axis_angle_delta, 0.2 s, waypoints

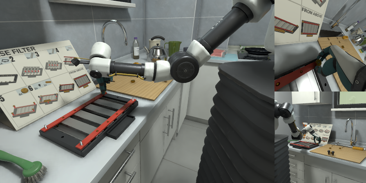R 580 -339 45, -1 1 -100, 20 -98 -1, 25, tips 15 27 124, 24 67 125, 6 67 126, -10 42 56, -22 42 51. Base. Camera 396 349 359, 2 -90 -43, -100 -1 -2

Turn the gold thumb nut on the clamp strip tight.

position: 0.0 -0.1 0.0; rotation: 0.00 -0.02 1.00 31.0; gripper: 2.6; thumb: 0.0 -0.1 0.0; index: 0.0 0.0 0.0; middle: 0.0 0.1 0.0; ring: 0.0 -0.2 0.4; little: 0.0 -0.2 0.3
